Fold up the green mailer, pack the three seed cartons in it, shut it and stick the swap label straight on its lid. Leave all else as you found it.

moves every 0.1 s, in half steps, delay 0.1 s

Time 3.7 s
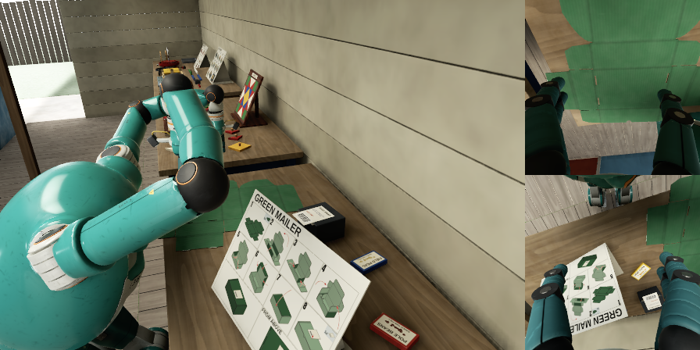C525 R451602465500600500496500600126t500425646i512574647m488574647e470570397 L456633589501600500502500400126t500575645i512426647m488426647e384593600

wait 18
Rt500501500i500499500m500499500 Lt500499500i500501500m500501500
R500496500t500509500i500491500m500491500 L500496500t500491500i500509500m500509500
R500492500t500512500i500488500m500488500 L500492500t500488500i500512500m500512500
Rt500511499i500489499m500489499 Lt500489500i500511500m500511500
Rt500508499i500490499m500490499 Lt500492500i500511500m500511500
Rt500506500i500489500m500489500 Lt500494500i500511500m500511500
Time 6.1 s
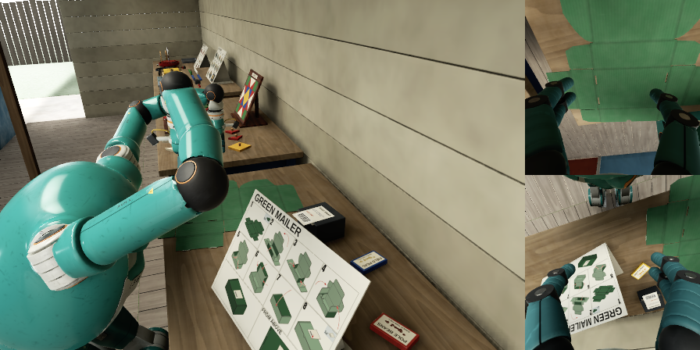C525 R450601465500600500496500600105t500438645i512560647m488560647e470570397 L456632589501600500502500400106t500562646i512439647m488439647e384593600

Rt500506500i500488500m500488500 Lt500494500i500511500m500511500
Rt500506500i500488499m500488499 Lt500494500i500511500m500511500
R500494500t500507500i500488494m500488494e506508508 L500494500t500493500i500511496m500511496
R498482501t500508500i500487489m500487489e514516522 L500482500t500492499i500511491m500511491e505506504
R497468500499500498500t500509500i500487486m500487486e516512531 L500466500t500492500i500513485m500513485e509506508
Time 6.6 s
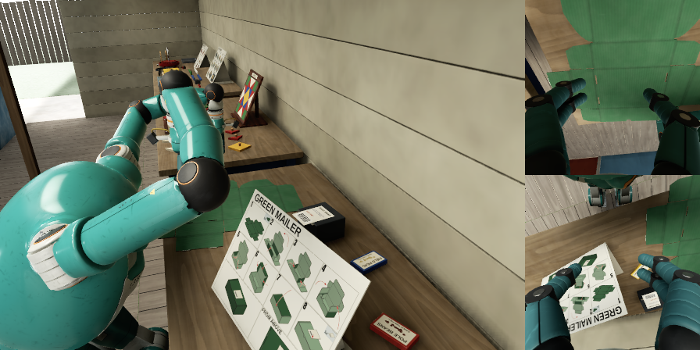C525 R450600465500600500496500600076t500448646i512541643m488541643e471571398 L456631589500600500502500400078t500552646i512457645m488457645e384593600

R497454500t500509495i500496493m500496493e507488522 L500452500500500497500t500491496i500510488m500510488e509490506
R497446500500500497500t500509492i500497495m500497495e494464509 L500446500t500491492i500504493m500504493e508476504
R499450498t500509489e490456500 L499450498t500491489i500502497m500502497e506468501
R500456500t500510490i500501500m500501500e488456497 L499454498t500489488i500499500m500499500e503464500
R500464500t500507499i500498499m500498499e489462496 L500464500500500500500t500492497i500503499m500503499e498464501
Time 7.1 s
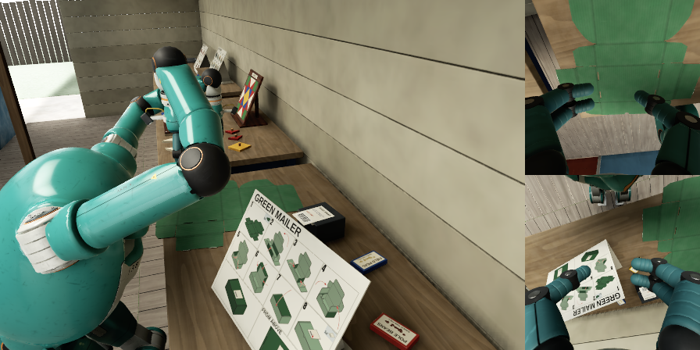C525 R450587464502600501496499600051t500463636i512531631m488531631e471565402 L456618589502600501503500400051t500537636i512469631m488469631e386589601

R498458501t500508502i500492497m500492497e488456497 L500460500t500492502i500508498m500508498e497458500
R498456501t500496503i500499499m500499499e484454495 L500456500t500504503i500501500m500501500e494452499
R500460500t500499495e484458495 L500458500t500501495e494450499
R502466499t500499494e482464493 L500466500t500501495i500496501m500496501e493446498
R504474499e482468489 L503476500t500499496e489440496
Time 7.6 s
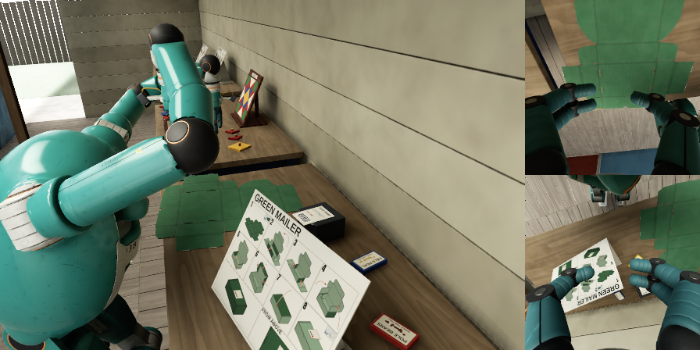C525 R449576465502600500496500600045t500467633i512530631m488530631e467554401 L455607589502600500503500400044t500532632i512471631m488471631e386577601

R507492500500500503500t500501498e487484490 L503492500500500503500e495456496
R506502501t500500499 L503504500t500500499e500488500
hold
R500500500500500500500
hold
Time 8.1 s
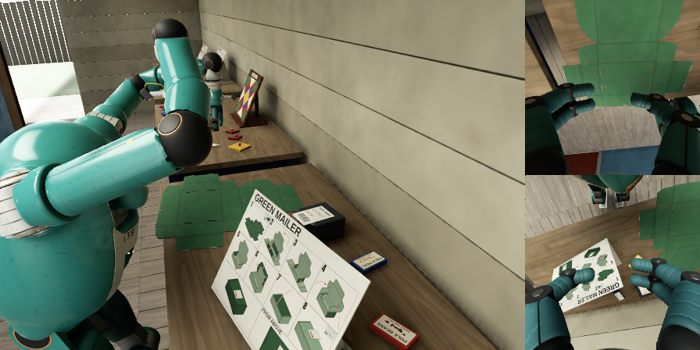C525 R451575465500600500496500600045t500468630i512530631m488530631e465550399 L456606589500600500503500400045t500532630i512470631m488470631e385569600

L497496500500500500500
B500501500
B499504500
B498508499
B496513499
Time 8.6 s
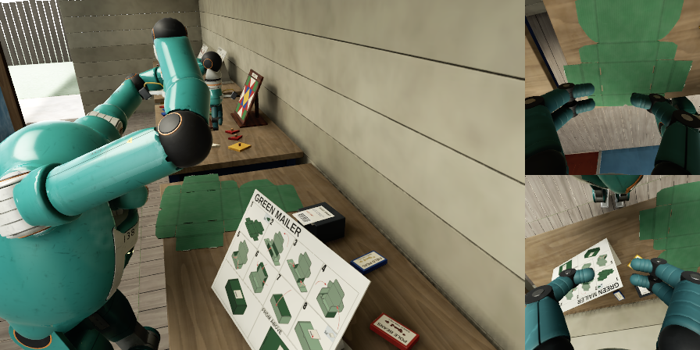C525 R450574465500600500496500600045t500468630i512530631m488530631e464550400 L456605590500600500503500400045t500532630i512470631m488470631e385569601

B495517499
B494521499
B494524498
B493527498
B492530498
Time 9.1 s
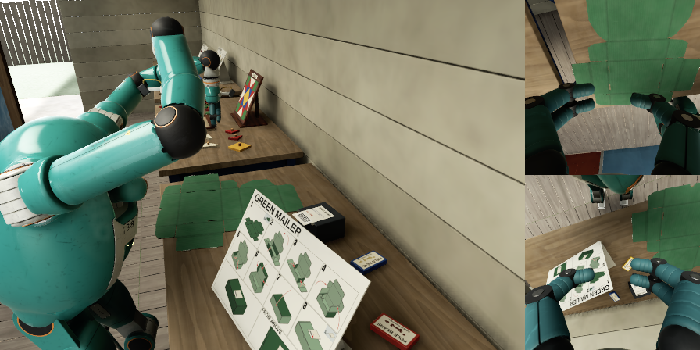C525 R447574476500600500496500600045t500468630i512530631m488530631e461550409 L453605600500600500502500400045t500532630i512470631m488470631e383569611

B491533497
B491535497
B491536497
R501500502 B490537498
B490538497
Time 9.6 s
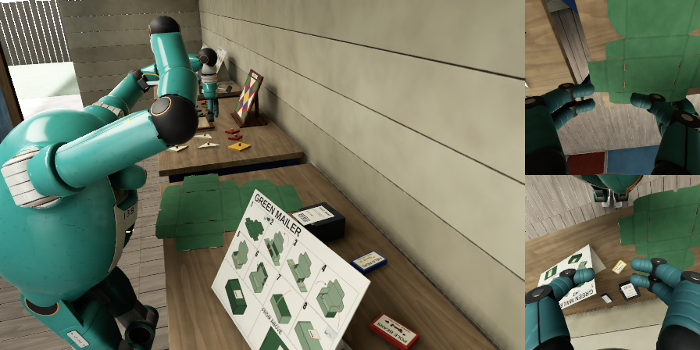C525 R442574494500600500497500600045t500468630i512531631m488531631e455550426 L449605618500600500501500400045t500532630i512470631m488470631e379569628

B490538497
B490537497
B490536498
B491535498
B491533497
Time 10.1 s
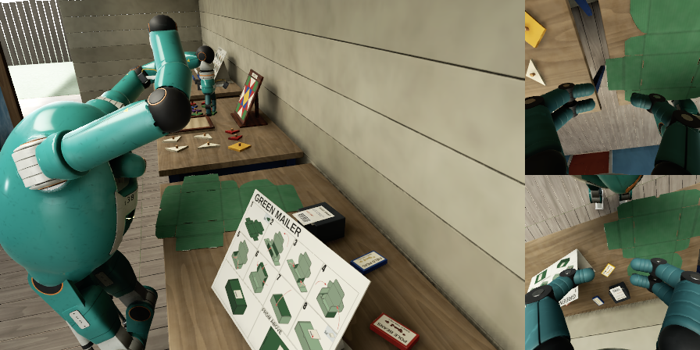C525 R436574513500600500498500600045t500468630i512531631m488531631e449550446 L444605637501600500500500400045t500532630i512470631m488470631e374569648

B492531497
B493527498
B494524499
B495520499
B495517499
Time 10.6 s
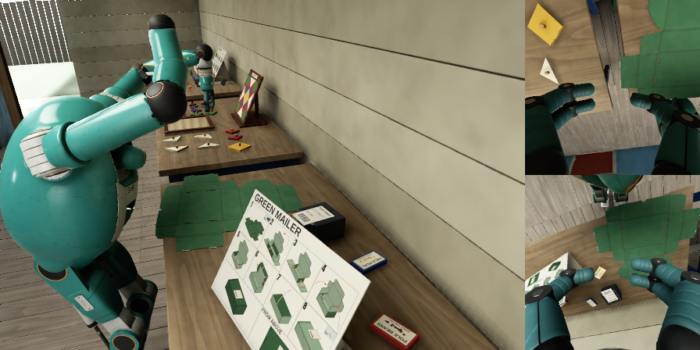C525 R432574528500600500499500600045t500468630i512531631m488531631e444550461 L441605652501600500499500400045t500532630i512470631m488470631e371569664

B496513499
B498508499
B499504499
hold
hold
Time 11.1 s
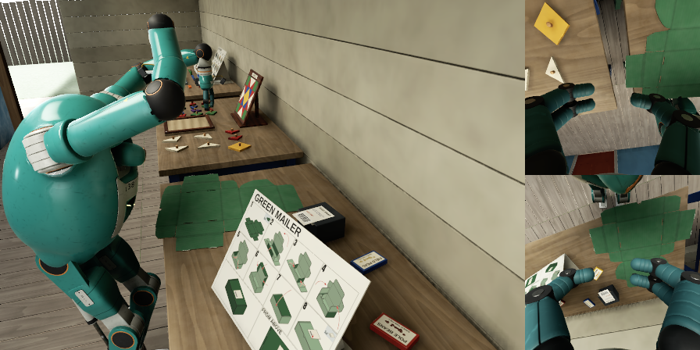C525 R431574533500600500499500600045t500468630i512531631m488531631e442550467 L440605657501600500499500400045t500532630i512470631m488470631e370569671

B500501500
B499503500
B499505500
B499505500
B499505500
